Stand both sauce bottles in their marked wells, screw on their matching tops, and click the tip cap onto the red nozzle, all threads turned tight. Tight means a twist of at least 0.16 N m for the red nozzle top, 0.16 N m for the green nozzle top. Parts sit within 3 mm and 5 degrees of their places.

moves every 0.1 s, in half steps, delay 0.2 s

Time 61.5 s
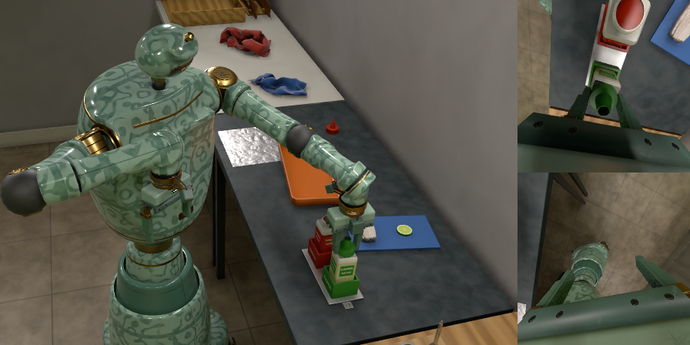C535 R455733527500600500437500422110e391684496 L565766550500600500595500531046e537725615

L500502500500486500500
L500502500500492500518
hold
hold
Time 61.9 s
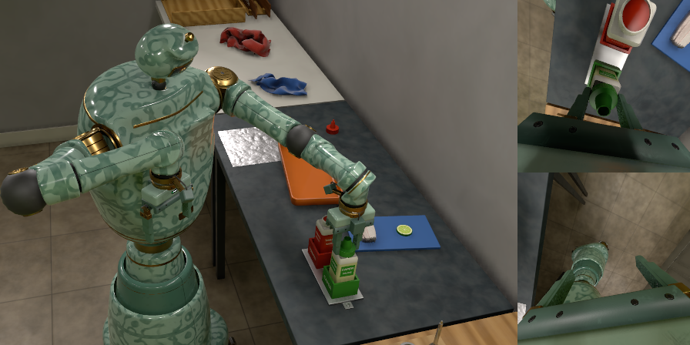C535 R455733527500600500437500422110e391684496 L565766550500600500593500538054e537725615

hold
hold
hold
L498498500
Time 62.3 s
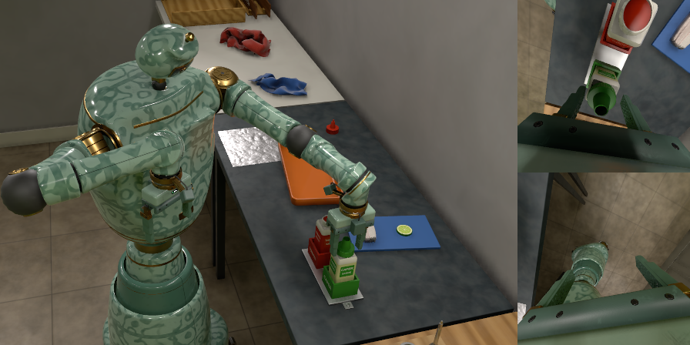C535 R455733527500600500437500422110e391684496 L565767550500600500592500539064e537725615

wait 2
L500478502
L501454504
L504424514
L508412529500500500503
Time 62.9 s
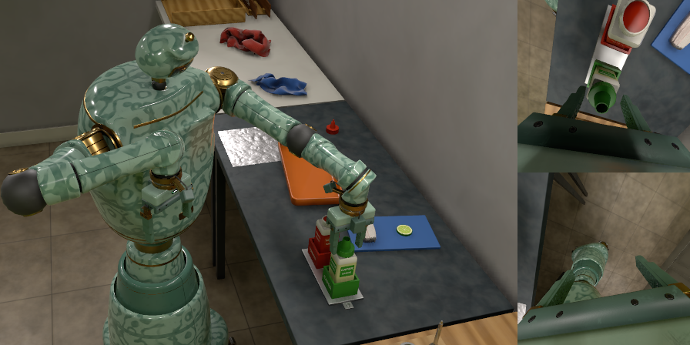C535 R455733527500600500437500422110e391684496 L565762550500600500592500539064e538723615

L519422556e543454553
L528448581e555466582
L534492596
L532528597
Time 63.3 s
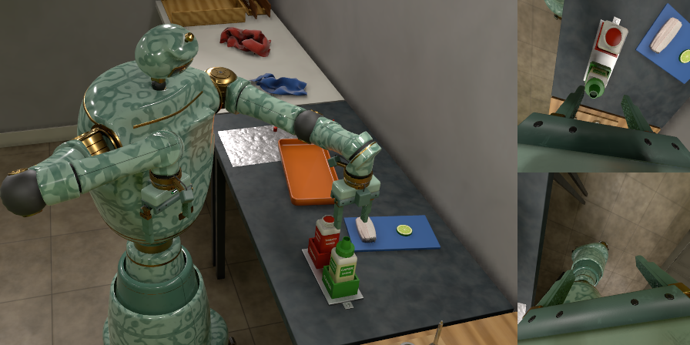C535 R455733527500600500437500422110e391684496 L568748558500600500592500539067e543716620

L526546577
L517544552
L510534529
L504520516
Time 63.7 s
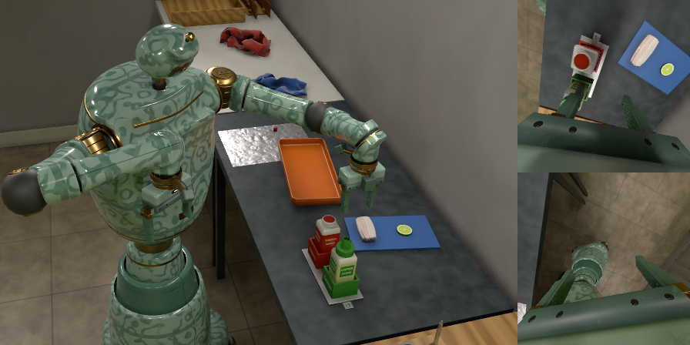C535 R455733527500600500437500422110e391684496 L573753576500600500592500539067e551720639

L501508506
hold
hold
hold
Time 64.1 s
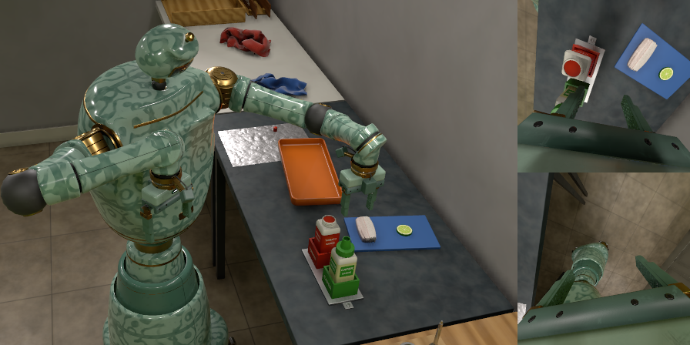C535 R455733527500600500437500422110e391684496 L574757578500600500592500539067e552724643

hold
B500500501
B500500509
B501500525
L500500502 B501500543
B502500556
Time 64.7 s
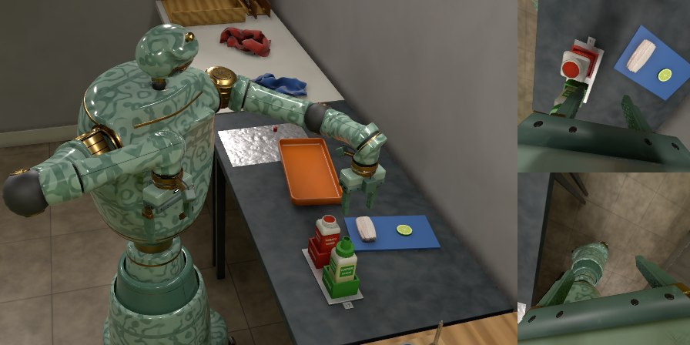C535 R457733528500600500439500421110e392684495 L575757581500600500592500540067e552724644

B502501565
B502501568
B501500566
B501500557
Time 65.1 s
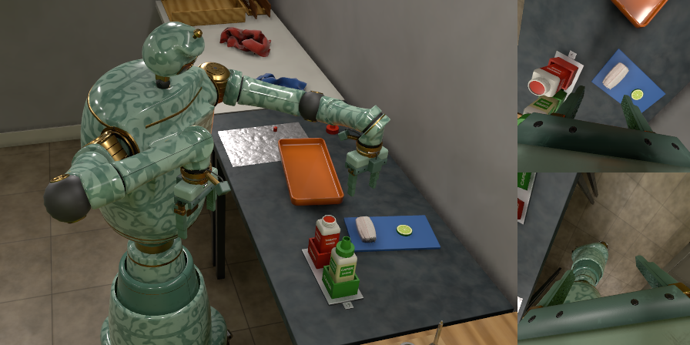C535 R474733534500600500453500412110e413684491 L582757606500600500583500555067e548724662

B501500545
B501500528
hold
hold
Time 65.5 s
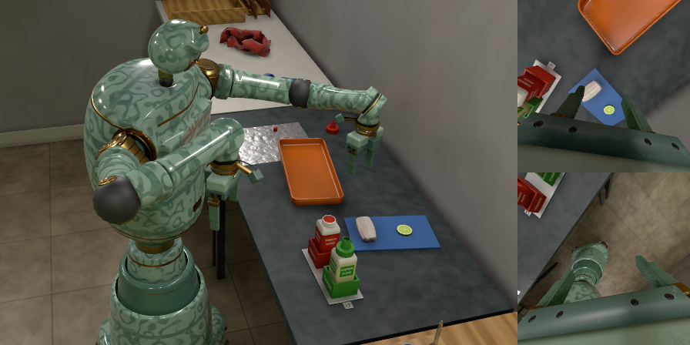C535 R488733542500600500467500406110e436684491 L583757630500600500574500567067e541724682

hold
hold
hold
L499492520500488500500
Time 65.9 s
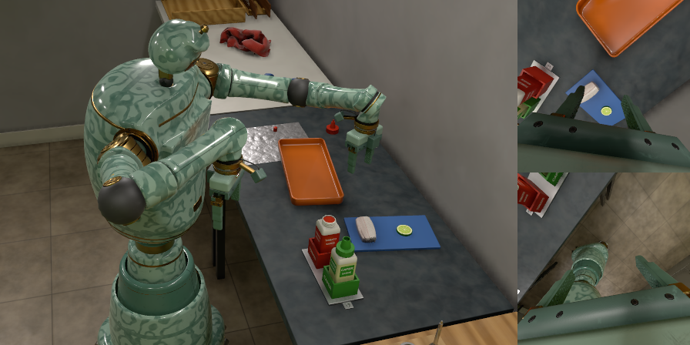C535 R489733542500600500468500405110e439684491 L583757631500600500574500568067e540724684

L497488543500472500500
L500496577500454500500
L499508605500440500500
L499516619500430502500
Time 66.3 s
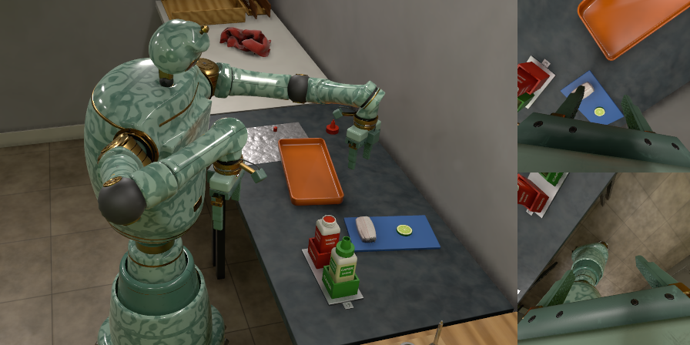C535 R489733542500600500468500405110e439684491 L583755637500600500564500577067e540722688

L497520621500428502500
L497524623500428500500
L499526623500428500500
L499526623500428500500
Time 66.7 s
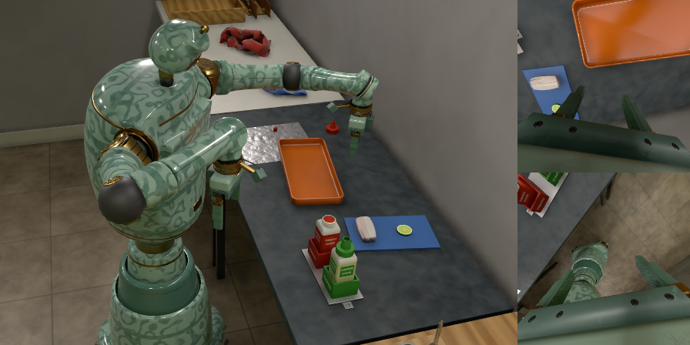C535 R489733542500600500468500405110e439684491 L582760665500600500512500599067e532722713

L499526623500428502500
L497526623500428502500
L497526621500428500500
L499526621500428500500
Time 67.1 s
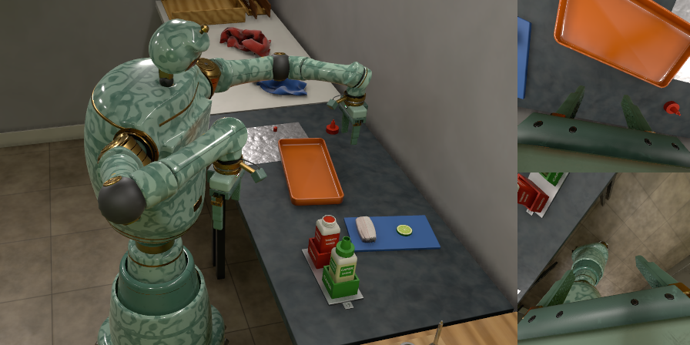C535 R489733542500600500468500405110e439684491 L582765687499600500467500594067e525721725

L499528621500428500500
L497528621500428500500
L497528621502428500500
L497530621502428500500
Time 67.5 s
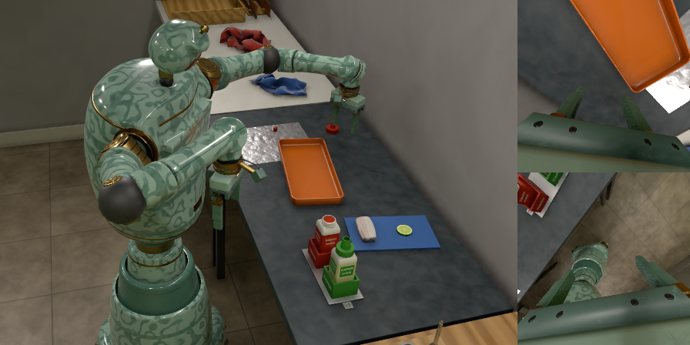C535 R489733542500600500468500405110e439684491 L582771713500600499423500564067e515720736

L499532621500428502500
L499532617500430500500
L498536609502432500500
L497538589502444500500
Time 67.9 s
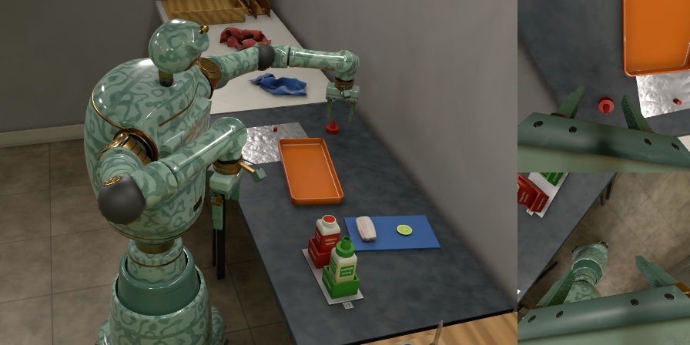C535 R489733542500600500468500405110e439684491 L581778741500600499401500510067e509720740

L500538561500458500500
L502528530500478500500
L501520508502492500500
hold
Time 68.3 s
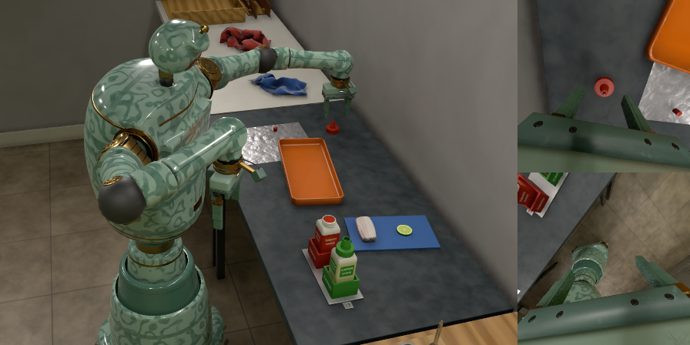C535 R489733542500600500468500405110e439684491 L581785755500600499402499478067e511722738

L498502498
hold
L500500500
hold
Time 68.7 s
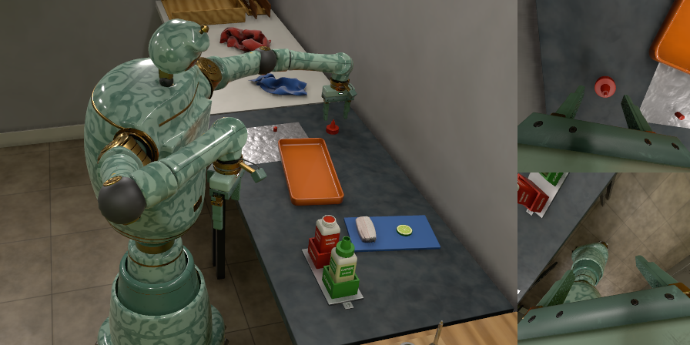C535 R489733542500600500468500405110e439684491 L581787755500600500403500478067e511723738

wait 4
L500500498
hold
hold
hold
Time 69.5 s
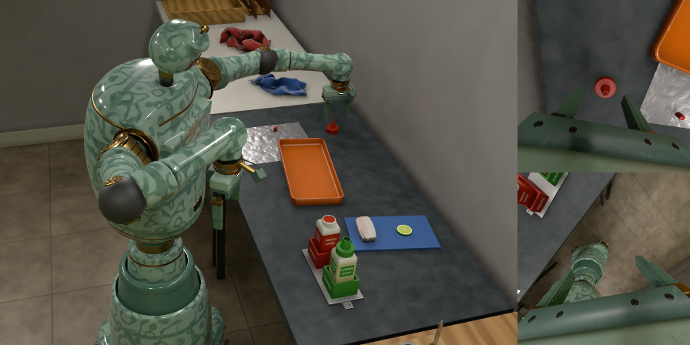C535 R489733542500600500468500405110e439684491 L581787755500600500402500478067e511723738

L494514501
L490530501
L490544503
L494548503
L498542500
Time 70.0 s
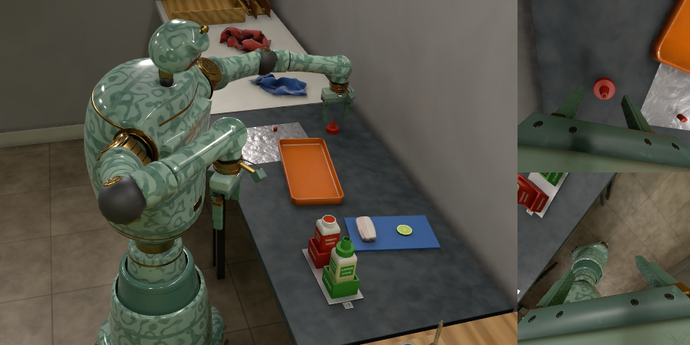C535 R489733542500600500468500405110e439684491 L580790755500600500402500478067e511724739

L498532500
L500520500
L500512500
L500506498
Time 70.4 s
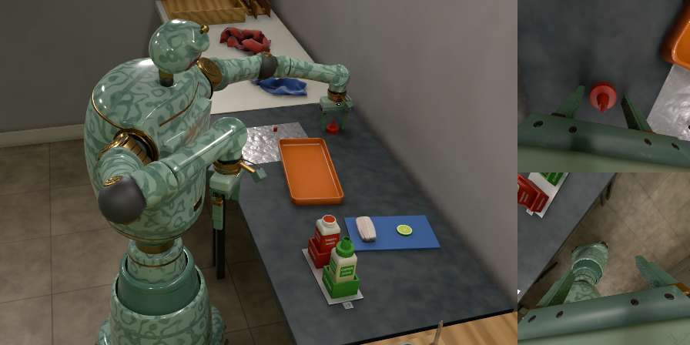C535 R489733542500600500468500405110e439684491 L579799756500600500402500478067e512727737

hold
hold
L498498500500500500474
hold
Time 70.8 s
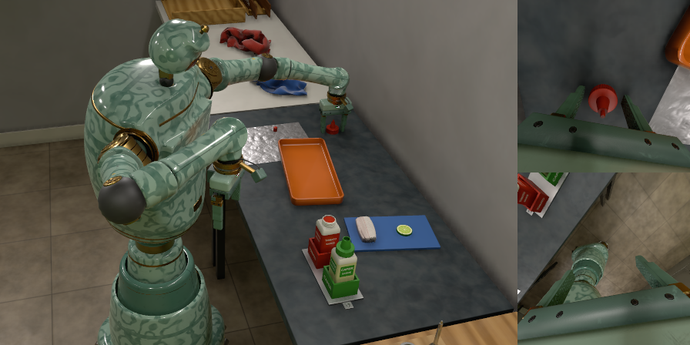C535 R489733542500600500468500405110e439684491 L579801755500600500402500478067e512728737

hold
hold
hold
L500498500500500500494
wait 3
L499478496500498500500
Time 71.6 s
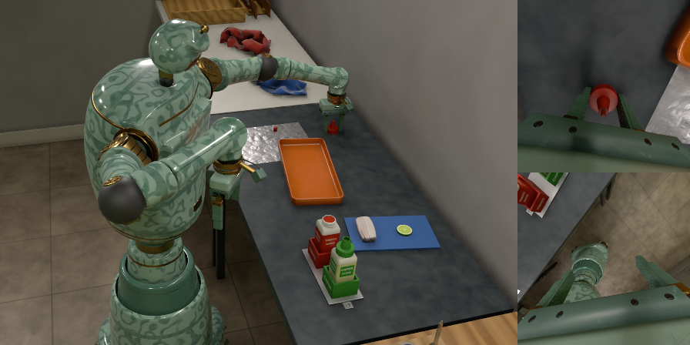C535 R489733542500600500468500405110e439684491 L579800755500600500402500478046e512728737

L498454488500492500500
L493436459498482498500
L488432425498472500500
L483438397500466500500
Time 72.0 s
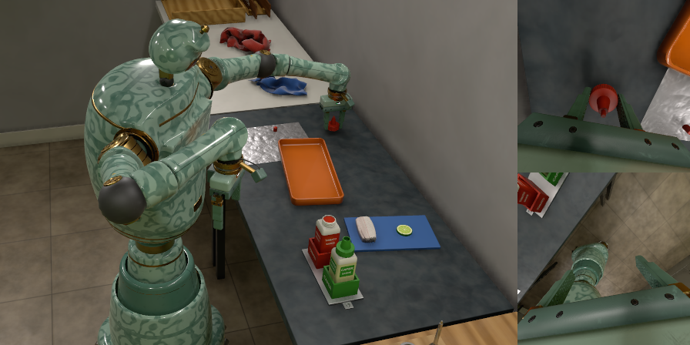C535 R489733542500600500468500405110e439684491 L579794754500600500403500474046e511726738

L483448381498464502500
L482458373498462502500
L482462373498462502500
L480466372498464500500
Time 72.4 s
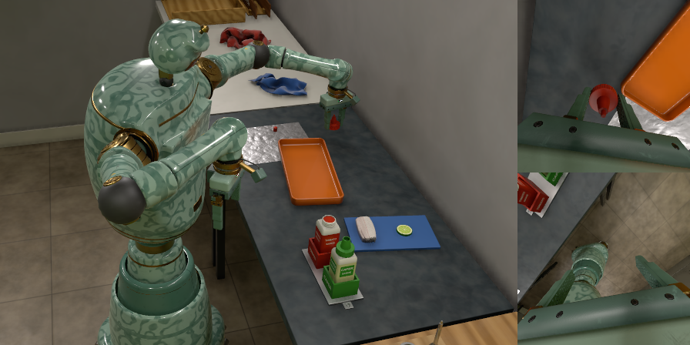C535 R489733542500600500468500405110e439684491 L576782732500600500413500452046e505720743

L482468371498464500500e528498480
L481470369498462502500
L481470369498462502500
L481472369498464500500
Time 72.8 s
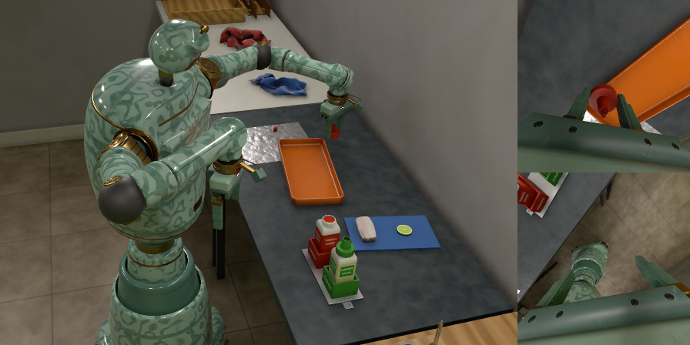C535 R489733542500600500468500405110e439684491 L573776705501600500429501430046e509719741

L482472371498464500500
L481472369498462500500
L482474371500462502500
L480474372500464502500
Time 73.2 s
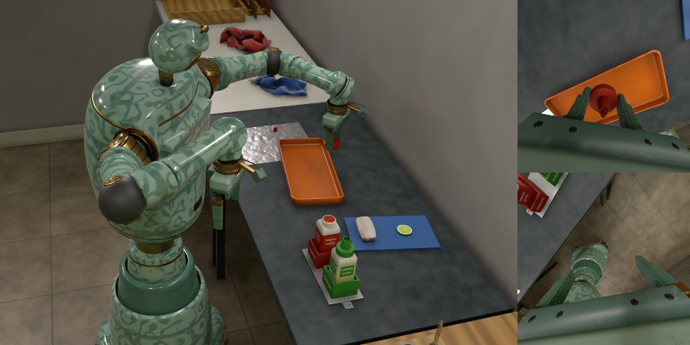C535 R489733542500600500468500405110e439684491 L569770678500600500450500414046e519720732

L480474374498464500500
L480474372498462500500
L482474371498462500500
L482474371498464500500
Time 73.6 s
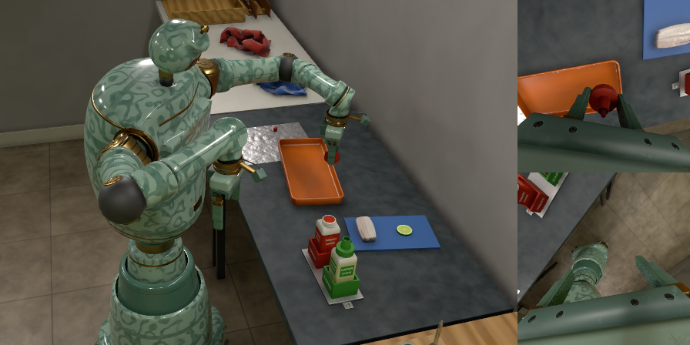C535 R489733542500600500468500405110e439684491 L565765651500600500474500403046e531718717

L480474374498464498500
L480474374498462498500
L480476374498462500500
L480476372498464500500e505474380
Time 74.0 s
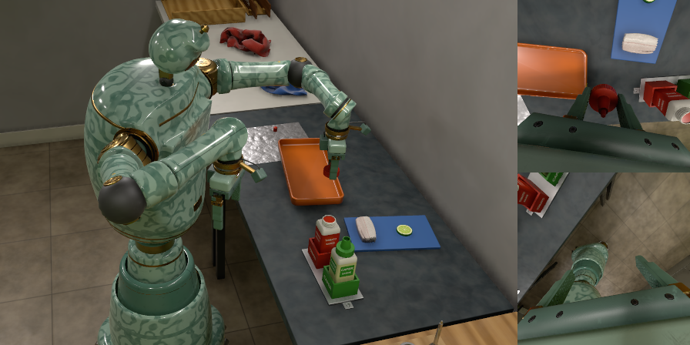C535 R489733542500600500468500405110e439684491 L562760624500600500501500400046e539712695

L482476371498464500500e495476378
L482478371498464500500e482478377
L482482375498464498500e472482376
L483494397498470498500
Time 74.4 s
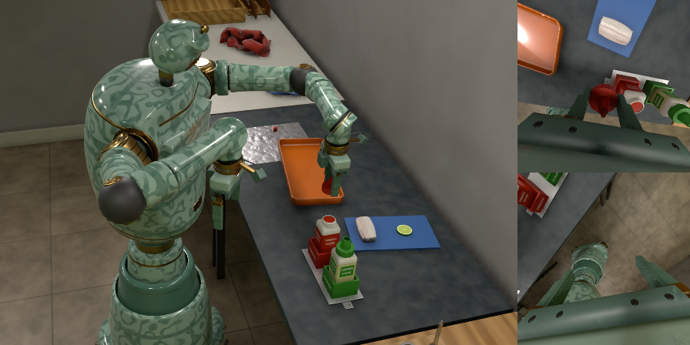C535 R489733542500600500468500405110e439684491 L559755597500600500527500404046e541705670

L488506425498478498500
L495514460498488500500
L498516488498494500500
L502512502
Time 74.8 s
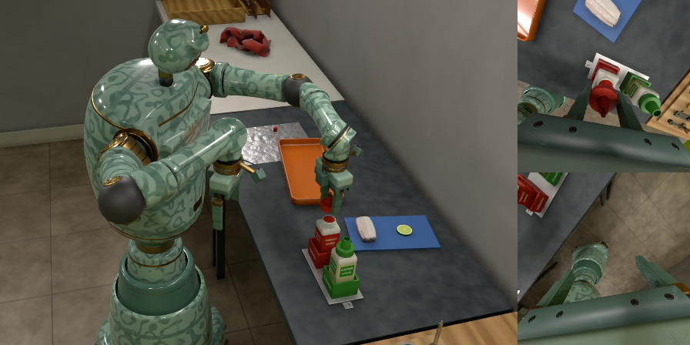C535 R489733542500600500468500405110e439684491 L556755577500600500546500411046e534703646

hold
hold
L498498500
hold
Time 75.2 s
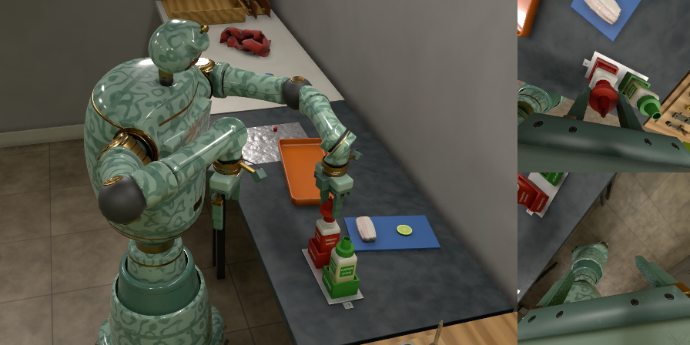C535 R489733542500600500468500405110e439684491 L556756577500600499547499412046e534704646

hold
hold
L502508504
L505518507
L505524507
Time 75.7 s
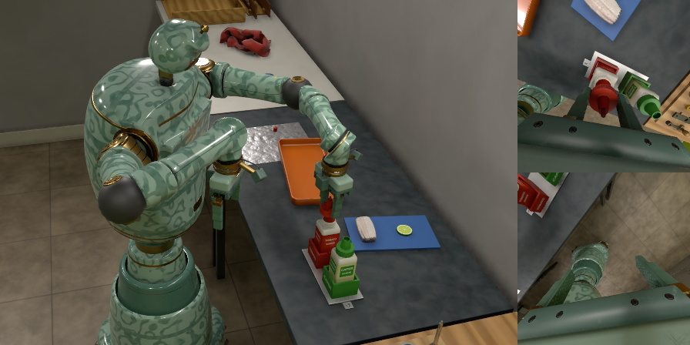C535 R489733542500600500468500405110e439684491 L556756577500600499547499412046e534704646

L504524503
L502522502
L500518502
L498516502
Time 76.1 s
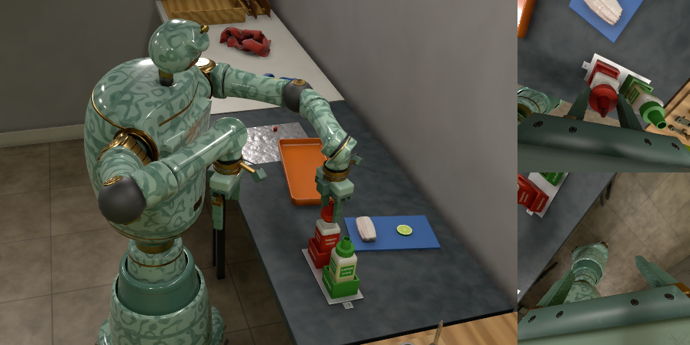C535 R489733542500600500468500405110e439684491 L557762578500600499547499412046e535707647

L498512500
L500506500
L500502500
hold
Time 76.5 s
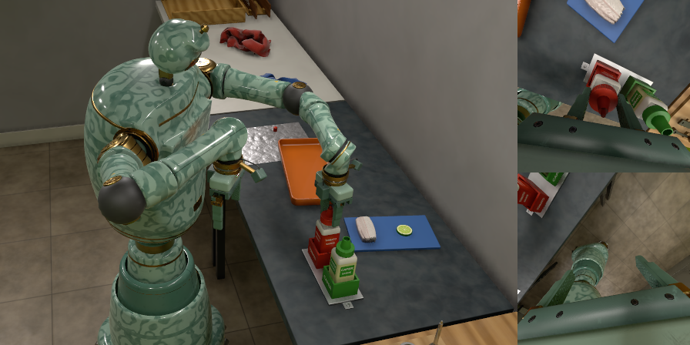C535 R489733542500600500468500405110e439684491 L557765578500600499547499412046e535709647

hold
L500500500500524500500
L500500500500552498500
L500500500500580498500
L500502502500598498500
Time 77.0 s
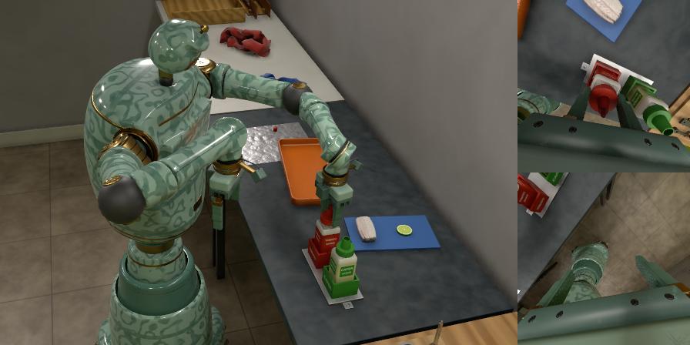C535 R489733542500600500468500405110e439684491 L557765578500600500541500409046e535710647

L498502502500606498500
L498502502502608500500
L500502502502610500500
L500502502502610498500
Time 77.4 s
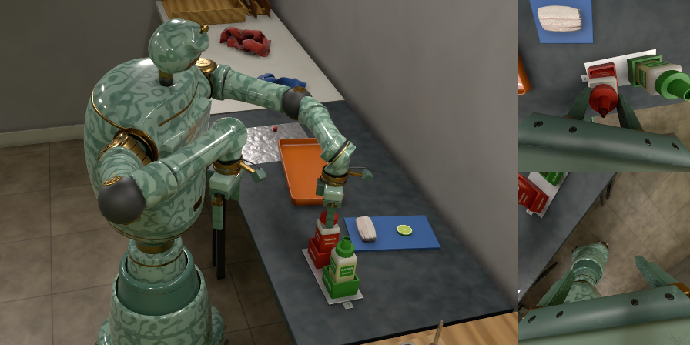C535 R489733542500600500468500405110e439684491 L557765578501600499477499403046e535714647

L501502504502610498500
L501502504502610498500
L501502504504610498500
L501502504504608498500
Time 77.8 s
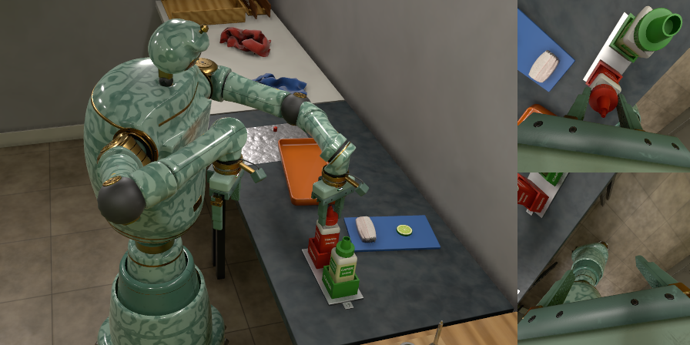C535 R488733542500600500468500405110e439684491 L557765578500600499414499448046e534718647

L502502504502610498500
L502502504502610498500
L502502504501610496500e493526491
L502502502501608496500
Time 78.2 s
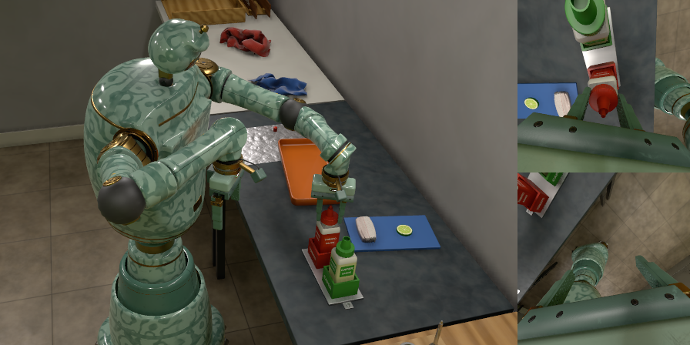C535 R488733542500600500468500405110e439684491 L557765578499600499403500525046e533722646

L502502502501610496500
L502502502500610498500
L502502502500610498500
L502502502500608498500
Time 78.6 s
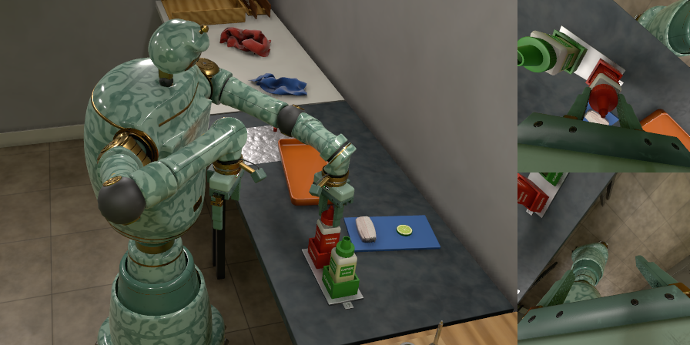C535 R489733542500600500468500405110e439684491 L557765578500600500459500591046e532727644

L502502502500610498500
L500502502502610498500
L500502502501610496500e496510497
L500502502501610496500e500502500
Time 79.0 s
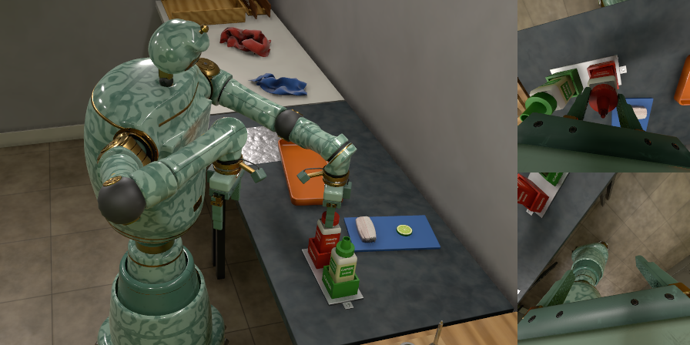C535 R489733542500600500468500405110e439684491 L557765578499600499526501596046e530730642

L502502502502610498500
L502502502502610498500e498504498
L502502502502608498500e502498500
L502502502502606498500
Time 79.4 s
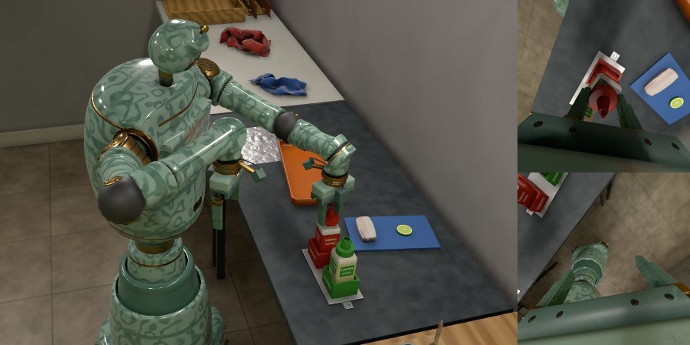C535 R488733542500600500468500405110e439684491 L557765578500600499587501549046e530731642

L502502502502590498500
L502502502502568498500
L502502502502538498500
hold
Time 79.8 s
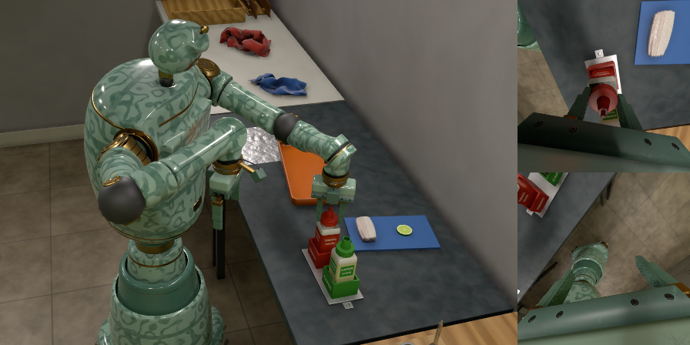C535 R489733542500600500468500405110e439684491 L557765578500600499597500477046e529732641

L500502502500502498500
hold
hold
L500500500500500500500
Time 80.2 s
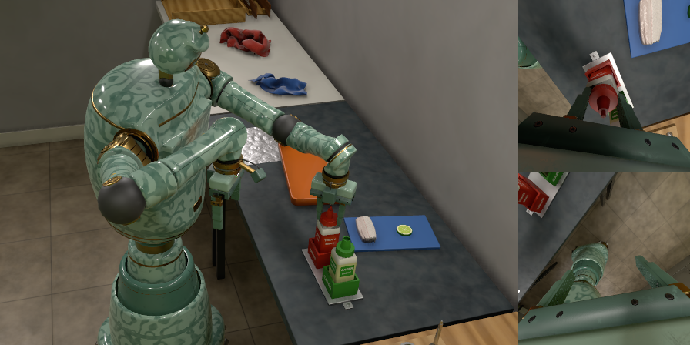C535 R489733542500600500468500405110e439684491 L557765578500600499592500461046e529732641

hold
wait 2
L500500500500498498510
L500500500500498498509
L500500500
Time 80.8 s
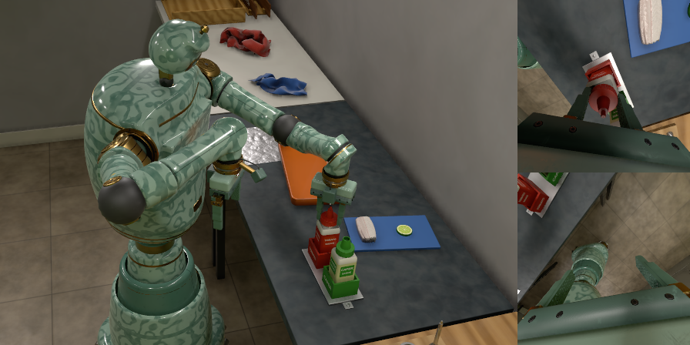C535 R489733542500600500468500405110e439684491 L557765578500600499592500460046e529733641

L500500500500496500500
L500500500500476500500
L500498500500450500500
L498498502500420500500
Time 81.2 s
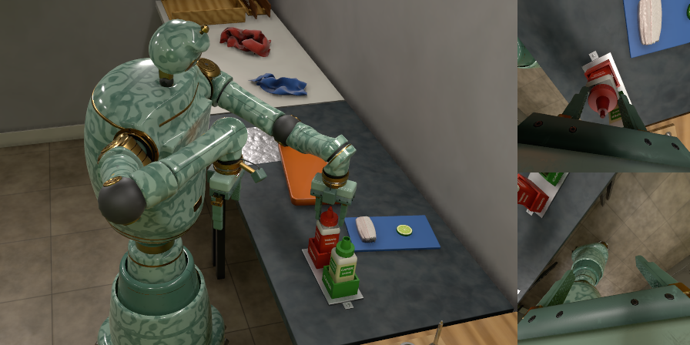C535 R489733542500600500468500405110e439684491 L557766578500600499593499462055e529733641

L498498500500400500500
L498498500500392502500
L500498500498390502500
L500498502498388500500
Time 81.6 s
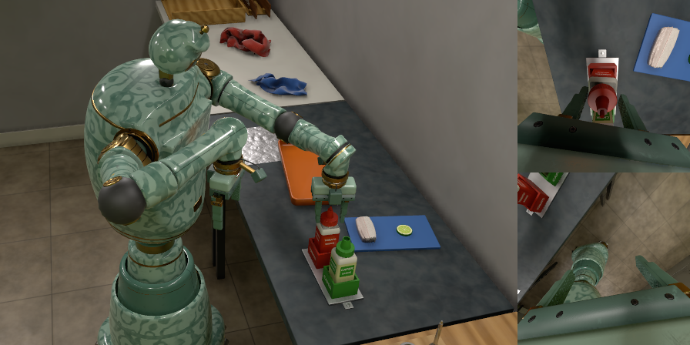C535 R489733542500600500468500405110e439684491 L557766578501600500599499513055e530730642

L498498500500390500500
L498498500500390500500
L500498500498390500500
L500498500498390502500
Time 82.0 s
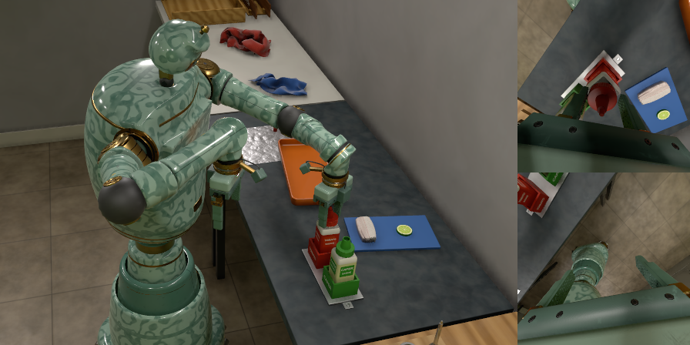C535 R489733542500600500468500405110e439684491 L557765578501600500559500580055e532726644

L500498500498388502500
L498498500500388502500
L498498502500390500500
L500498502500390500500
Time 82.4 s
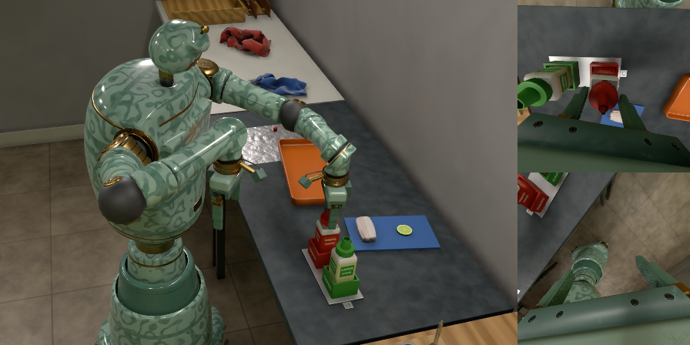C535 R489733542500600500468500405110e439684491 L557765578500600499483501599055e534722646

L500498502498390500500
L498498500498390502500
L498498500498390502500
L500498500500388502500
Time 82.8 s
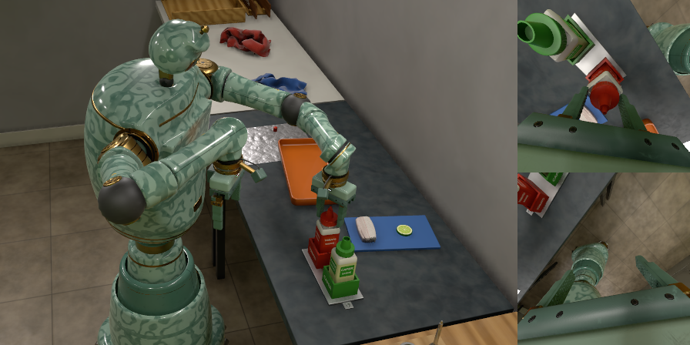C535 R489733542500600500468500405110e439684491 L557765578501600500417501556055e535717647

L500498500500390500500
L498498500500390500500
L498498500498390500500
L500498500498390500500
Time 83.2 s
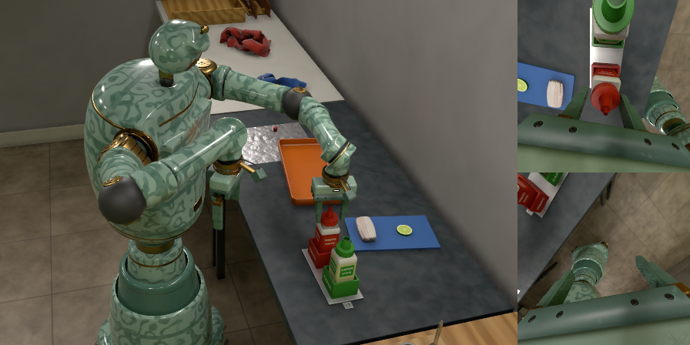C535 R489733542500600500468500405110e439684491 L557765578501600500402501479055e535713647

L500500502498394502500
L498498500498410502500
L498498500500432500486
L498498500500462500500
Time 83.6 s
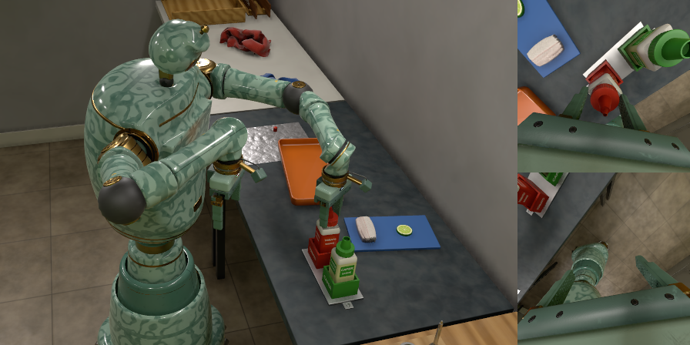C535 R489733542500600500468500405110e439684491 L557765578501600500446500416055e535708647

L500500500500488500500
L500500502500522500500
L500500502500552500500
L500500502500580500495
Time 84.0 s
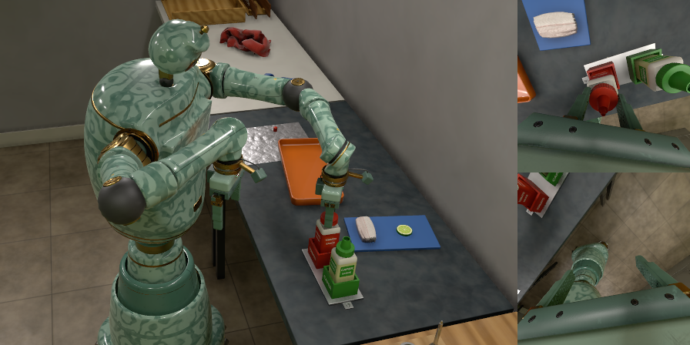C535 R489733542500600500468500405110e439684491 L557765578501600500476500403046e535706647

L500500502500600500500
L500500502500608498500
L500500502502610498500
L500500502502612498500
